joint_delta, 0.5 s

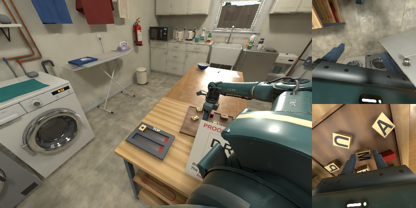R joints 97 91 -120 73 -83 68 -31, 316 -651 34, -1 0 -100, 20 -98 0, 52. L joints 146 45 -125 94 -53 97 -141, 430 263 388, 0 0 -100, 0 100 0, 110. Torso joints 388. Base. Head -40 36. Camera 96 -56 532, 62 -52 -59, -64 -77 0

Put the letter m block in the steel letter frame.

R499500500499501499499460 B500500500
